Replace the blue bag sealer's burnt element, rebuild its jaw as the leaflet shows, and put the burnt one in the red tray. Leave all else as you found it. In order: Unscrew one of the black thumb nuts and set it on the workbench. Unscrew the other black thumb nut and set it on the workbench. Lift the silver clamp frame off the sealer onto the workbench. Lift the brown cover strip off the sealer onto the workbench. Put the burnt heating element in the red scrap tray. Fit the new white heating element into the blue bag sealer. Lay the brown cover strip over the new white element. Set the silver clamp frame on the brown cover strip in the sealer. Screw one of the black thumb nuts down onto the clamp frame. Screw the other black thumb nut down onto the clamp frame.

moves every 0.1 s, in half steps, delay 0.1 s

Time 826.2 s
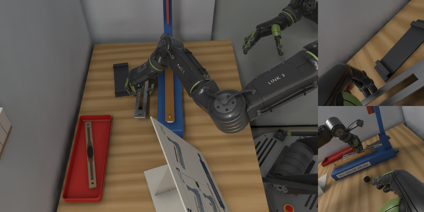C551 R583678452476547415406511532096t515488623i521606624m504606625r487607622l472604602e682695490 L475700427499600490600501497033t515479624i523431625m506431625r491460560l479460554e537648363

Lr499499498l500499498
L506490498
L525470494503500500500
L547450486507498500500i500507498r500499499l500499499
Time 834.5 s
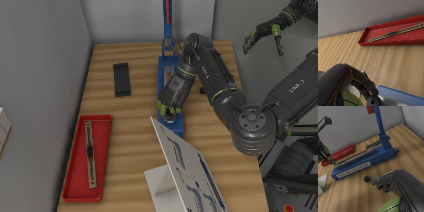C551 R583678452476547415406511532096t515488623i521606624m504606625r487607622l472604602e682695490 L500685393500600500568500573020t515472625i524437625m506437626r490457556l478459551e544636341

L498502501496500498500
L500504503
L501506502
L503506500
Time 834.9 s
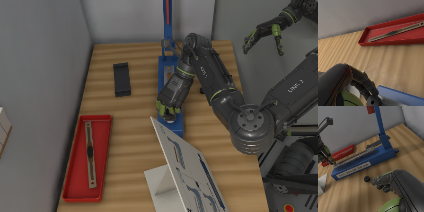C551 R583678452476547415406511532096t515488623i521606624m504606625r487607622l472604602e682695490 L499685394501600498568501573020t515472625i524437625m506437626r490457556l478459551e544637342

L503506500
L501504502
L501502502500508500500
L503500500500546500500
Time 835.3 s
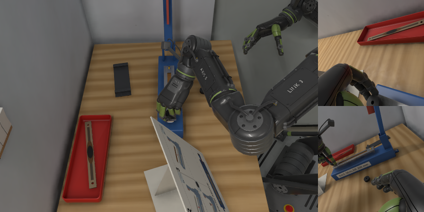C551 R583678452476547415406511532096t515488623i521606624m504606625r487607622l472604602e682695490 L499687394501600498568501573020t515472625i524437625m506437626r490457556l478459551e544638342

L503500500502588499500
L504500499500608497500
L504500499500612497500
L504500499502610496500
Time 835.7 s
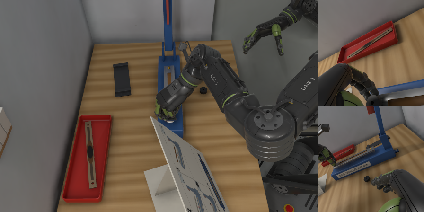C551 R583678452476547415406511532096t515488623i521606624m504606625r487607622l472604602e682695490 L499687394501600498596500528020t516472625i523437625m506437626r490457556l478459551e550625331

L504500499502604496500
L504500499503568500500
L503500500503526500500t499488497m500509496
hold
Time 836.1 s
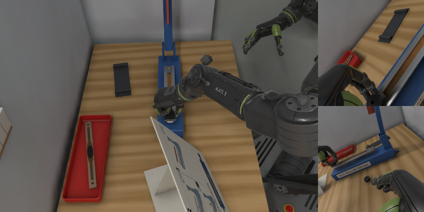C551 R583678452476547415406511532096t515488623i521606624m504606625r487607622l472604602e682695490 L499687394500600497592498460020t516472625i524437625m506437626r490457556l478459551e558608325

hold
Lt498490498i499503499m500507497
Lt499496499i500501500m500503499
L503498500t500501500i500499500m500499500
Lt500503500i500497500m500497500
Lt500505500i500495500m500495500
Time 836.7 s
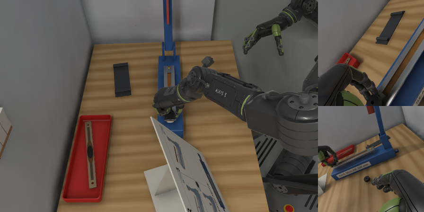C551 R583678452476547415406511532096t515488623i521606624m504606625r487607622l472604602e682695490 L499687394501600498591498458022t516473625i524436625m506436626r490457556l478459551e558608325

Lt500515499i500484499m500484499r500501502l501502502
Lt499514499i500484500m500482499r500502506l501502505
Lt499510500i500488500m500488500r500502504l501502505
Lr500503504
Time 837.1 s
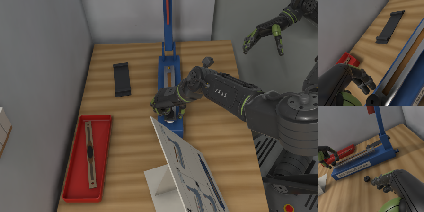C551 R583678452476547415406511532096t515488623i521606624m504606625r487607622l472604602e682695490 L499687393501600498591498458051t516486624i524421625m506420625r490459560l479461554e558608325

Lr500502503l500500502
Lr500501503l500500502
Lr500500502
L502498499r500500502l500500502
Lr500500502
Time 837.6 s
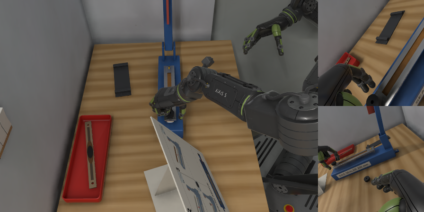C551 R583678452476547415406511532096t515488623i521606624m504606625r487607622l472604602e682695490 L499687394501600498591498458055t515488625i524418625m506418625r490461564l479461558e558608325

hold
L501498502503500500500r500499501l500500501
L497500500504498502500
L492500499504486502500
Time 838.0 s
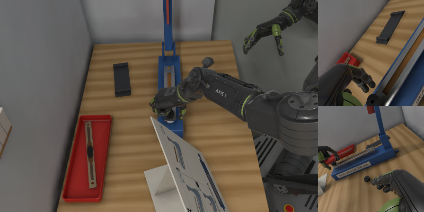C551 R583678452476547415406511532096t515488623i521606624m504606625r487607622l472604602e682695490 L499688393501600499591498458055t515488625i524418625m506418625r490461566l479461559e559607325

L486500498501470502500
L480498500500462500500
L478498501500462500500
L476498495498464501500
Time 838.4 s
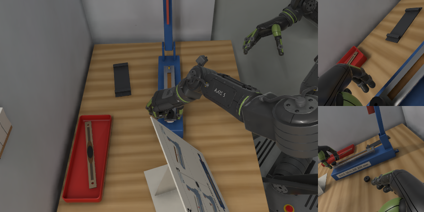C551 R583678452476547415406511532096t515488623i521606624m504606625r487607622l472604602e682695490 L496688393500600500597500476055t515488625i524418625m506418625r490460566l478461560e557611325

L475496486498466501500
L475496486498470501500t501495499
L475498493500476500500t501492499
L476498505500486500500t503490500
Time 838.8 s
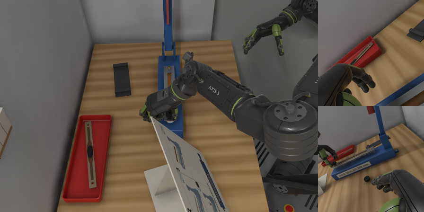C551 R583678451476547415406511532096t515488623i521606624m504606625r487607622l472604602e682695490 L492688390500600500600500501062t513495624i524418625m506418625r490460566l478461560e554617327

L480496517t505488500
L489496525t508489500
L500496530t510492500
L510498530t511498501
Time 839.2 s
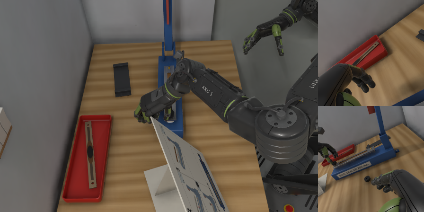C551 R583678451476547415406511532096t515488623i521606624m504606625r487607622l472604602e682695490 L487688391500600500600500507050t509483623i524418625m506418625r490460566l478461560e552622329

L519500523t509504501
L525502514t506508501
L528502504t503510501
L527502493t500512501
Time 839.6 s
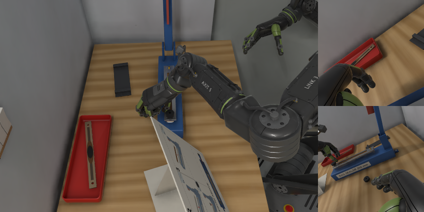C551 R583678452476547415406511533096t515488623i521606624m504606625r487607622l472604602e682695490 L489688396500600500600500507044t520478623i524418625m506418625r490460566l478461560e551624331

L523500484t496512501
L514500478t493510501
L507500475t491507500
L497500475t490503500
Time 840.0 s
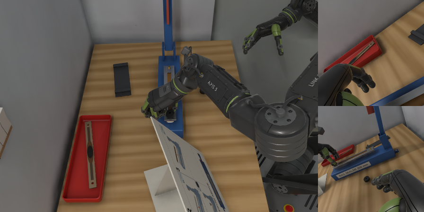C551 R583678452476547415406511533096t515488623i521606624m504606625r487607622l472604602e682695490 L493688394500600501600500507057t524490625i524418625m506418625r490460566l478461560e553620329

L486498478t489498499
L481498487t491494500
L478498496t494490500
L479498508t498489500
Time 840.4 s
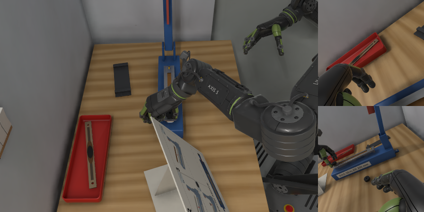C551 R583678451476547415406511532096t515488623i521606624m504606625r487607622l472604602e682695490 L491688390501600500600499507064t512497624i524418625m506418625r490460566l478461560e554618328

L483496517t502489500
L490496524t505490500
L497496527t509492501
L508498529t511495501
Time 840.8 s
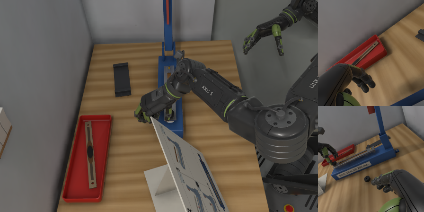C551 R583678451476547415406511532096t515488623i521606624m504606625r487607622l472604602e682695490 L488688391501600500600499507054t505487623i524418625m506418625r490460566l478461560e552622329

L518500524t512501501
L525502517t512506501
L530502508t509511501
L530502493t504514501
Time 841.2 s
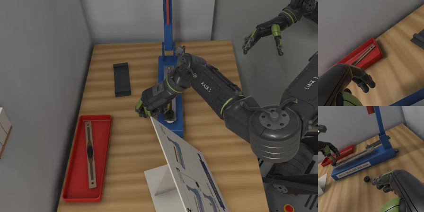C551 R583678452476547415406511533096t515488623i521606624m504606625r487607622l472604602e682695490 L489688396500600500600500507042t517475623i524418625m506418625r490460566l478461560e551624331

L525502484t499514501
L515502477t495513501
L507502475t493509501
L495500476t491505500
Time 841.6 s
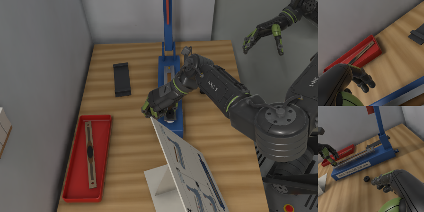C551 R583678452476547415406511533096t515488623i521606624m504606625r487607622l472604602e682695490 L493688394500600501600500507056t524490624i524418625m506418625r490460566l478461560e553620329

L488498479t490499500
L481498487t491495500
L479498495t493490500
L484498502t496488500
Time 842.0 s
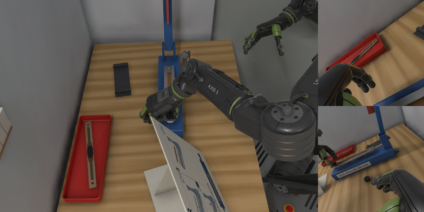C551 R583678451476547415406511532096t515488623i521606624m504606625r487607622l472604602e682695490 L491688390501600500600499507066t515499624i524418625m506418625r490460566l478461560e554618328

Lt500487500
Lt503488500
Lt505490500
Lt506492500
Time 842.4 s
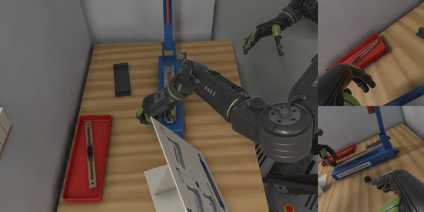C551 R583678451476547415406511532096t515488623i521606624m504606625r487607622l472604602e682695490 L489688389501600500600499507056t509490624i524418625m506418625r490460566l478461560e553619328

Lt507494500
Lt507496500
L497496507t508498500
L492496516t508500501
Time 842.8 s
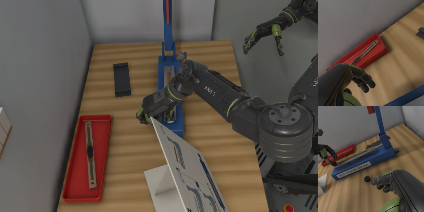C551 R583678451476547415406511532096t515488623i521606624m504606625r487607622l472604602e682695490 L489688389500600500600500507050t511483624i524418625m506418625r490460566l478461560e553619328

L490498524t508501501
L498498528t508503501
L507500527t507506501
L516500523t506509501
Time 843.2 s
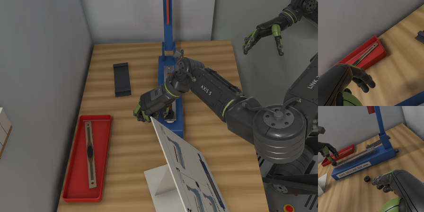C551 R583678451476547415406511532096t515488623i521606624m504606625r487607622l472604602e682695490 L487688392500600500600500507045t515479624i524418625m506418625r490460566l478461560e551623330

L525500517t503511501
L527500507t500512500
L526502496t497511500
L522500486t495510500
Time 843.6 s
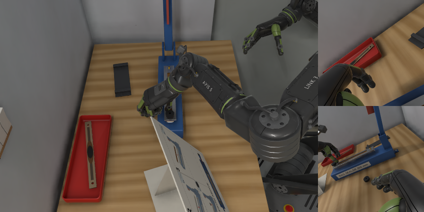C551 R583678452476547415406511533096t515488623i521606624m504606625r487607622l472604602e682695490 L490688396500600500600500507051t523484625i524418625m506418625r490460566l478461560e551624331

L516498481t493506500
L508498477t492502500
L501500477t491499499
L490498480t492495499
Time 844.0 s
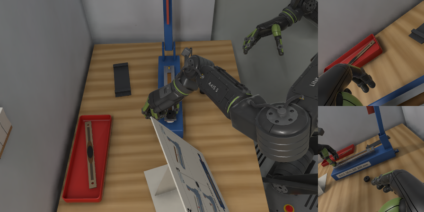C551 R583678452476547415406511532096t515488623i521606624m504606625r487607622l472604602e682695490 L493688393500600500600500507063t520496625i524418625m506418625r490460566l478461560e553619329

L483498487t496493499
L479498495t498491500
L480498507t501492500
L482496516t503492501
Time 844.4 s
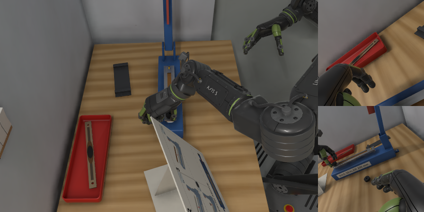C551 R583678451476547415406511532096t515488623i521606624m504606625r487607622l472604602e682695490 L490689389501600500600499507060t510493623i524418625m506418625r490460566l478461560e554618328

L486496522t506492501
L494496526t508493501
L506498528t511496501
L516500528t511500501
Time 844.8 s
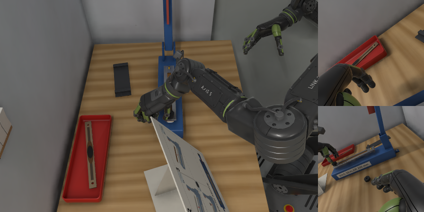C551 R583678451476547415406511532096t515488623i521606624m504606625r487607622l472604602e682695490 L487688392500600500600500507050t507483624i524418625m506418625r490460566l478461560e552623330

L524500522t511505501
L530502510t508510501
L529502496t504512501
L525502487t499513501
